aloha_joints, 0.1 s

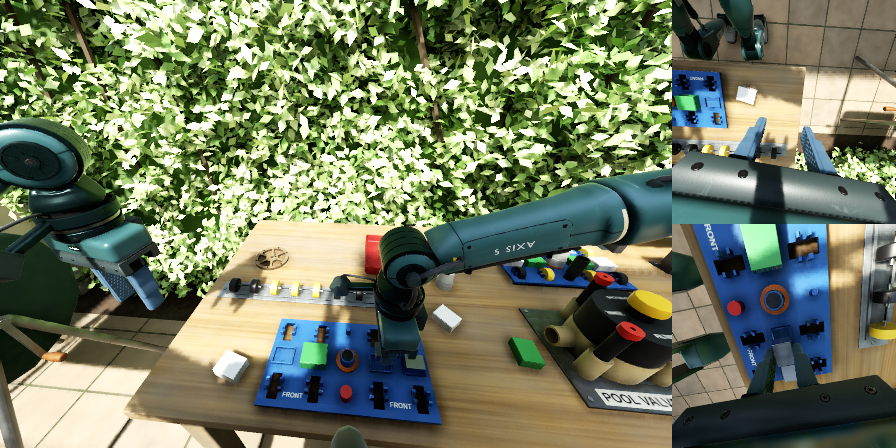R joints 110 28 -112 123 -82 70 0, 339 -73 68, 0 0 -100, 100 1 0, 24. L joints 123 76 -103 125 109 -102 39, 331 310 193, -1 0 -100, 21 98 0, 49. Torso joints 291. Base. Camera 119 4 461, 85 4 -53, 5 -100 0
[2.154, 1.319, -1.790, 2.189, 1.894, -1.776, 0.676, 0.44, 1.914, 0.483, -1.957, 2.141, -1.429, 1.226, -0.004, 0.22, 0.291, 0.000, 0.000, 0.000]

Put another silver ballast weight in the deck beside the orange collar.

[2.154, 1.319, -1.790, 2.189, 1.894, -1.776, 0.676, 0.44, 1.906, 0.466, -1.960, 2.132, -1.435, 1.220, 0.047, 0.00, 0.291, 0.000, 0.000, 0.000]
